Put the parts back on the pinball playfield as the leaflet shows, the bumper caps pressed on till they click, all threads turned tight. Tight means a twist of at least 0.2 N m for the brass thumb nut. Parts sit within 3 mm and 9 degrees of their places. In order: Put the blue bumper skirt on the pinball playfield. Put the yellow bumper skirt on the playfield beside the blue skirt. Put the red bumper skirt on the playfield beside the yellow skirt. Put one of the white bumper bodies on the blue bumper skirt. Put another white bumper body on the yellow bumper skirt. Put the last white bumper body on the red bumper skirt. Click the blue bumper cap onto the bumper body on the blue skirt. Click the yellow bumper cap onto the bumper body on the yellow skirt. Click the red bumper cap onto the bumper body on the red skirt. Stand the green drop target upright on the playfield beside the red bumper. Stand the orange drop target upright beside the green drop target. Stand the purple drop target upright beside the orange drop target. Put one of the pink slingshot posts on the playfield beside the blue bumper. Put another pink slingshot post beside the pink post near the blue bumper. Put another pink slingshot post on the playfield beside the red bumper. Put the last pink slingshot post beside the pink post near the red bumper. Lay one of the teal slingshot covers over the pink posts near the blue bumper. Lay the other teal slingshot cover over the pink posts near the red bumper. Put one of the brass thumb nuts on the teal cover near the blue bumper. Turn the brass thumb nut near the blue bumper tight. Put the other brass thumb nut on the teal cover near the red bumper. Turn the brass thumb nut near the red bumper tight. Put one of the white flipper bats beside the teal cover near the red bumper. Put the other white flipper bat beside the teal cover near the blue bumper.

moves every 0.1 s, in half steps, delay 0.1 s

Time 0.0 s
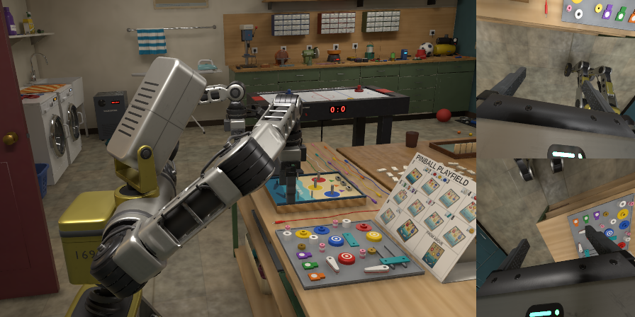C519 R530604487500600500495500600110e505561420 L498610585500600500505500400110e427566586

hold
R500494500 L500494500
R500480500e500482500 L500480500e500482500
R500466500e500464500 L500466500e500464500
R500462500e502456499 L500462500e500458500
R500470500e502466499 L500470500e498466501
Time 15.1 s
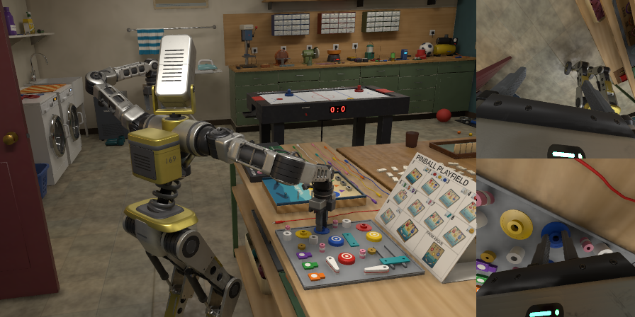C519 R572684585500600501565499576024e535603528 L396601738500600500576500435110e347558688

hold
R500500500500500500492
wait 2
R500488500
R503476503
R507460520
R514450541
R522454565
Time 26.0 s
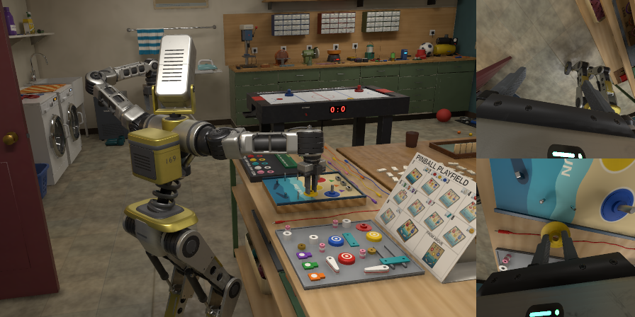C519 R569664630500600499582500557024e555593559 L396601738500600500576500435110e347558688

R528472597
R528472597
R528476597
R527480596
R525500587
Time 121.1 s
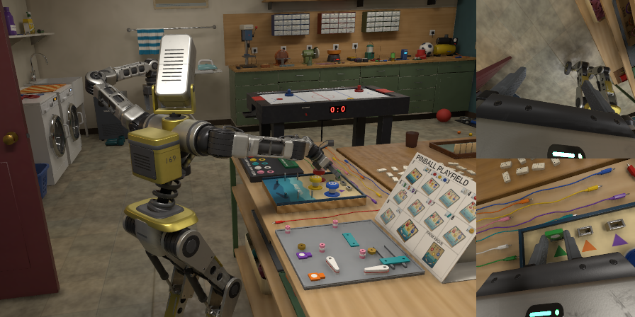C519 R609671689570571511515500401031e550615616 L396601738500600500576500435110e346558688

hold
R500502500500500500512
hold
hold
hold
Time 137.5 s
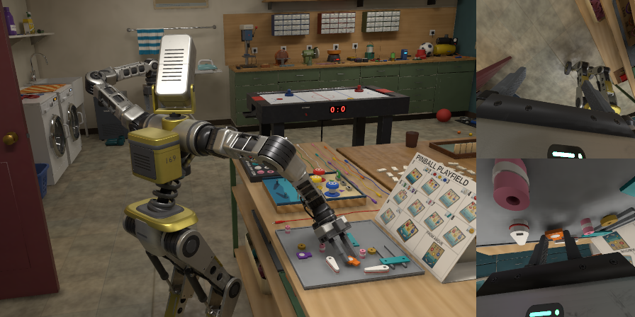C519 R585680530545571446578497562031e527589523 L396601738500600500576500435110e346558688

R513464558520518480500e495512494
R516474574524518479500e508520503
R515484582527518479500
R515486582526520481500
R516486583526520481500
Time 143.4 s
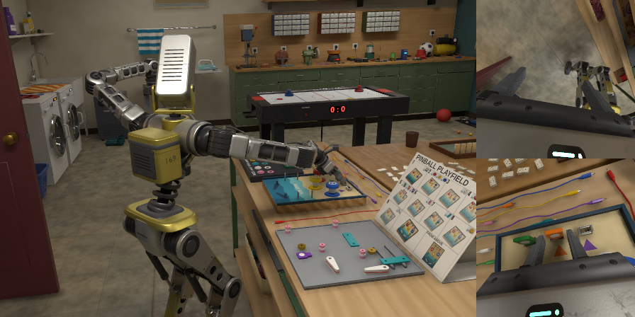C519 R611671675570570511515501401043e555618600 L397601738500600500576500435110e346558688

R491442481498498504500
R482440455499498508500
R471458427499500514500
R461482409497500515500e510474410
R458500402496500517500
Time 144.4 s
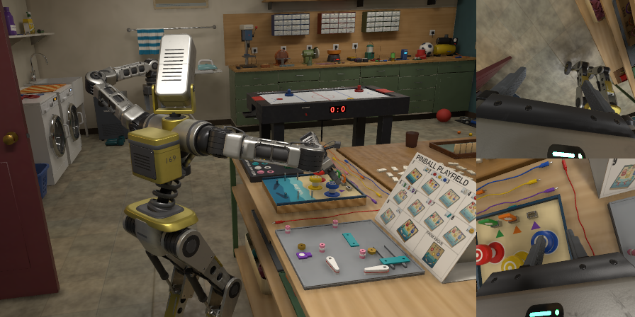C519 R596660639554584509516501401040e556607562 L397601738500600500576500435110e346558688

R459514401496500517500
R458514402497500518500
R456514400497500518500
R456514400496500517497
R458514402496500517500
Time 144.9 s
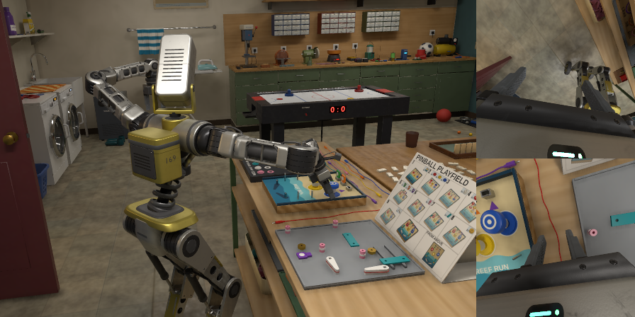C519 R585663612540591507516501401040e545599539 L397601738500600500576500435110e346558688

R458512402496500517500e437466439
R456512400497500518500e429468439
R458512402497500518500
R458512402496498517500
R456512400496498517500
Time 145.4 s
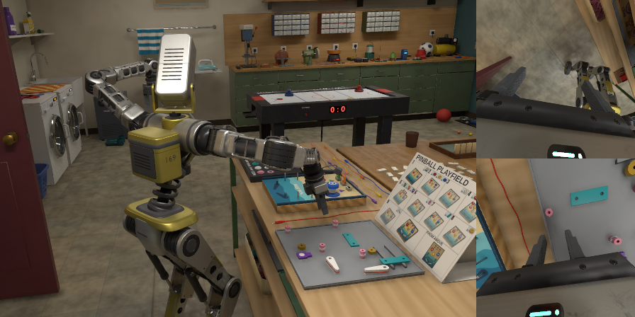C519 R573667585525597505516501401037e527589522 L396601738500600500576500435110e346557688

R456510400496500517500
R459510401496500517500e432472477
R459512401496500517500e436480481
R459514406497500515500e447484488
R462516416497500515500e461484491
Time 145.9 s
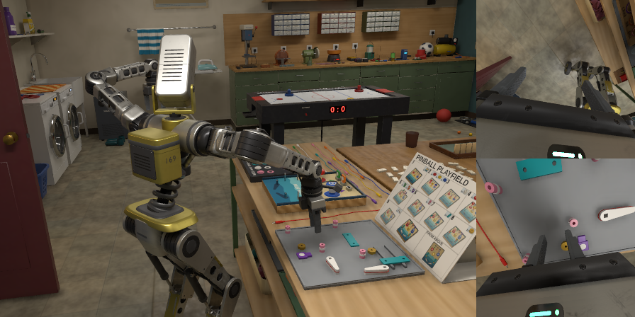C519 R561670557510600502517500401037e508581515 L396601738500600500576500435110e347558688

R472520437498498513500e478492495
R486522465497498508500
R494518484498500504500
hold
R500502500
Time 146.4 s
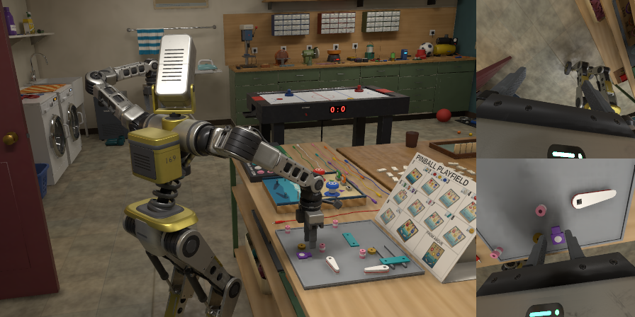C519 R555675543500600500517500402037e503579514 L397601738500600500576500435110e346558688

hold
hold
hold
R501510502500502500500
R501522502
R501536502498502501500
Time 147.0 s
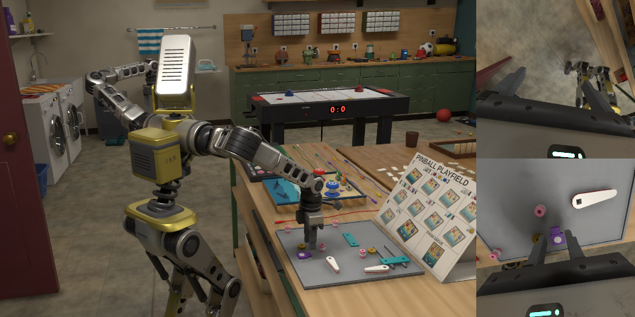C519 R555676543500600500517500401037e504580514 L396601738500600500576500435110e346558688

R500544500
R500534500500502500500
R500518500
R498508501
hold
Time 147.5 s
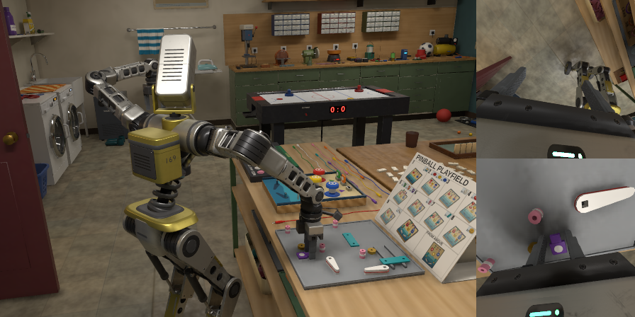C519 R555685543499600500515500401037e509582515 L397601738500600500576500435110e346558688

hold
R500500500500500500475
hold
hold
hold
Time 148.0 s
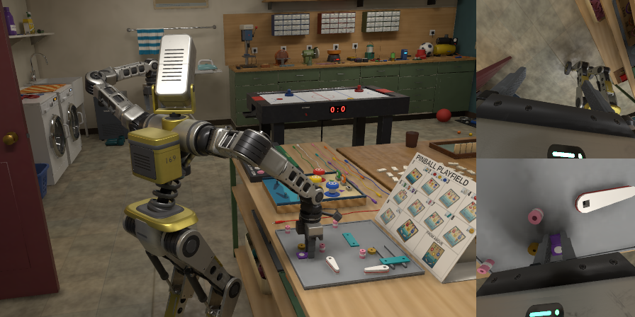C519 R555685544500600500515500401019e509582515 L396601738500600500576500435110e346558688

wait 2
R501486502500500500490
R503472503500498500500e482496494
R503460513500488500500
R508454528500476500500
R513466549500468500500
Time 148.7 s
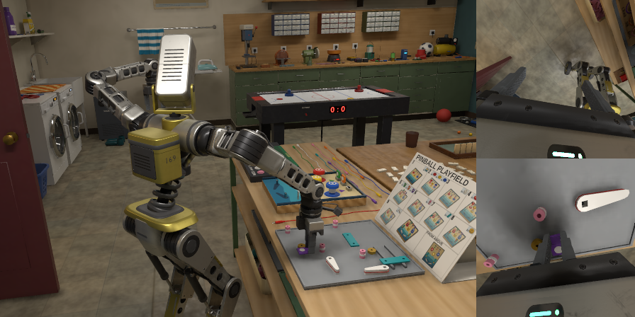C519 R555680545500600500519500402019e507581514 L396601738500600500576500435110e346558688

R519484565500464500500
R520502572500462500500
R520512572500462500500
R520516572500462500500e559530523
R520518570500462500500e556534525
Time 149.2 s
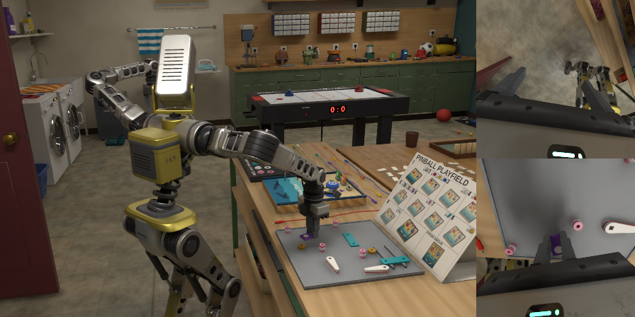C519 R560676562500600499550500413019e517583518 L397601738500600500576500435110e346558688

R519524562502466499500
R515530551502470499500
R509528532500478500500
R503522513500486500500
R500514503
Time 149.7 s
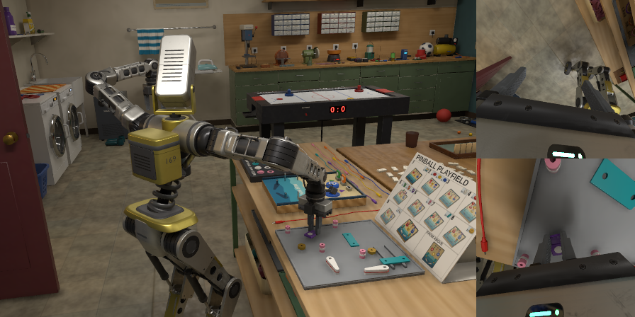C519 R564683576500600499573499432019e530591525 L397601738500600500576500435110e347558688

R500508500
R500504500
hold
hold
R500500500500500500512
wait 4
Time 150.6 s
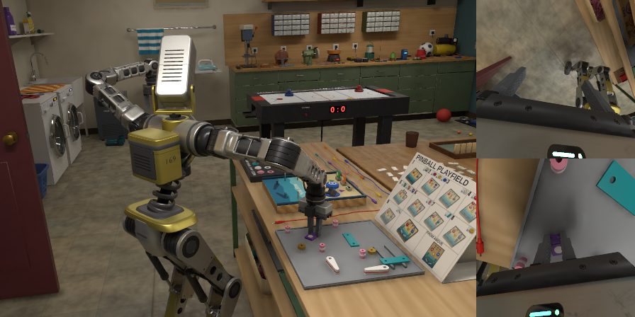C519 R564685577500600500575500434019e531591526 L396601738500600500576500435110e347558688

hold
R500498500
R499490498500502500500
R499484498498504501500
R499486498497514503500
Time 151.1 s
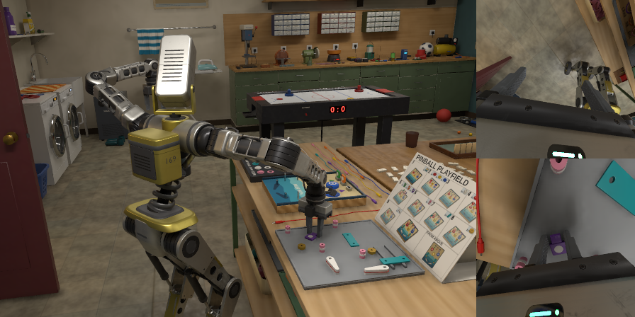C519 R564684577500600500575500433031e531591525 L397601738500600500576500435110e347558688

R499490498497526505500
R499494498495534507500
R499494498494536508500
R496494498494536508500
R496494498495538507503
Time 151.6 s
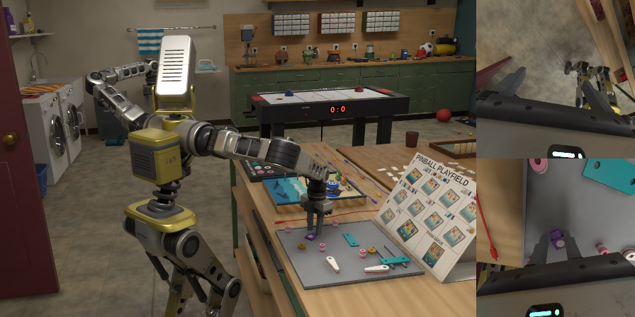C519 R564681576495600496557500418031e532591526 L396601738500600500576500435110e347558688

R496494498497538508500
R496494498495538510500
R496496498497536508500
R496496498498536510500
R496494498499538508500
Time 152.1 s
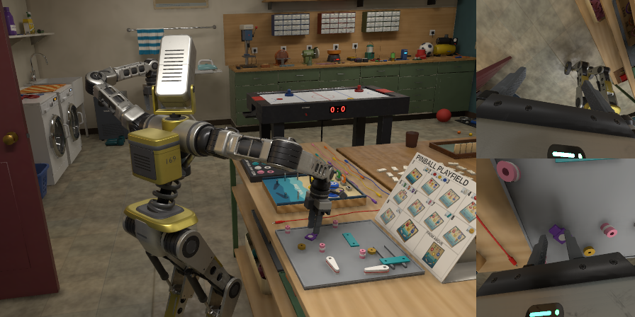C519 R563680576486599496525500403034e533592527 L397601738500600500576500435110e347558688

R494494500499538508503
R494496500501538510500
R494496500501536510500e495506494
R496496498501538510500
R497494500502538509503
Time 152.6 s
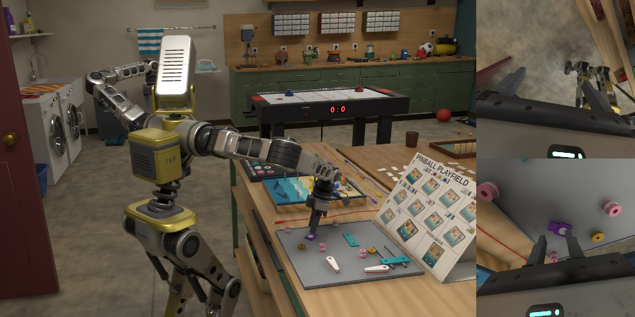C519 R561678576476597502489500401037e532592526 L397601738500600500576500435110e347558688

R496496498502536509500
R494496500502536509500
R494496500505538509500
R497496500505538509500
R497498500505538509500
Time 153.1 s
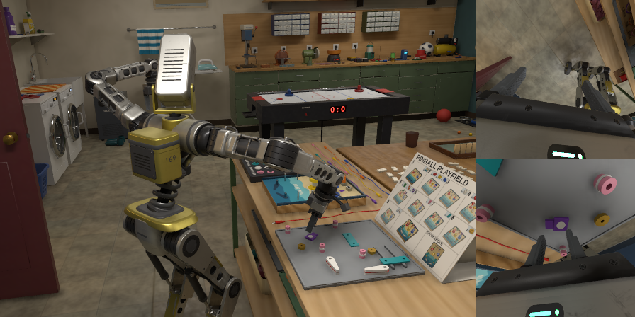C519 R560677576471595515455500411040e530591524 L397601738500600500576500435110e346558688

R496498501507536508504
R496496498505536506500
R497496500505538506500
R497498500507538508500e477498486
R498498501508536506500
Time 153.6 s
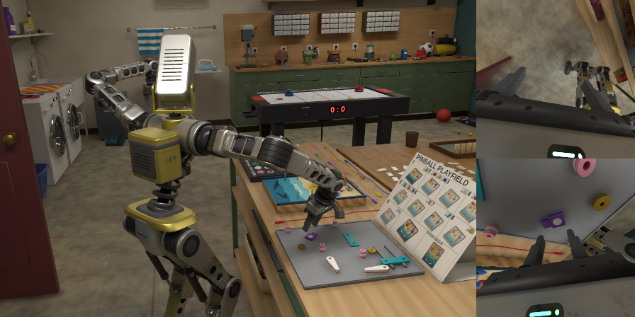C519 R559676575473592530427500432044e525589522 L396601738500600500576500435110e346558688

R498498501510536505500
R500498500508538503503
R499498498508538503500
R499498498508538503500
R502498499508538503500
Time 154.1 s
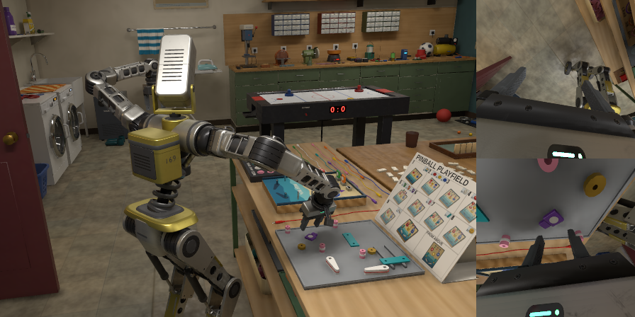C519 R559676576482587545408500462047e519587518 L396601738500600500576500435110e347558688

R502498499510536502500e469500485
R500498500510536502500
R502498499510538502500
R500498497508538501500
R502498496509538498500
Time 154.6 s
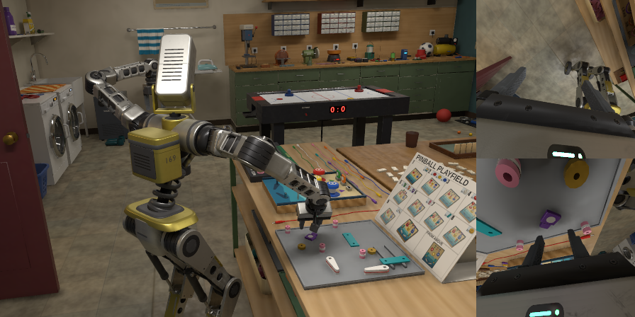C519 R559675575498583556400500497047e511586515 L396601738500600500576500435110e346558688

R502498496509536498500
R503498497510536499500e468502491
R503498497510538497500
R503498495510538497500
R502498493509536498500
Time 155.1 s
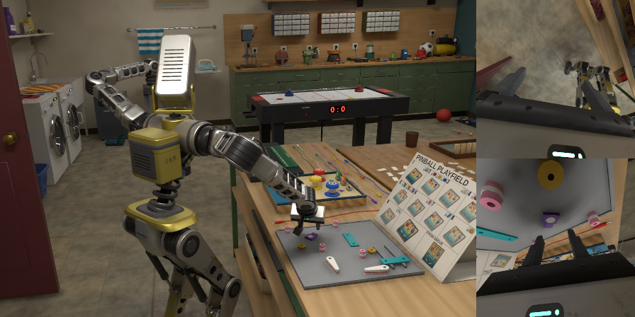C519 R560675574520577560405500532047e502585512 L397601738500600500576500435110e346558688

R503500495507536496500
R502502496506536495500
R502502496506532495500
R502502496505522496500
R503502497503512497500
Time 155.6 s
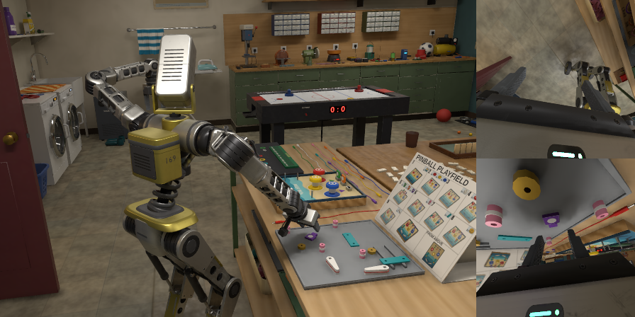C519 R560675573543572555421500561047e497584511 L396601738500600500576500435110e346558688

R502500499502506499500
hold
hold
hold
hold
R498510501
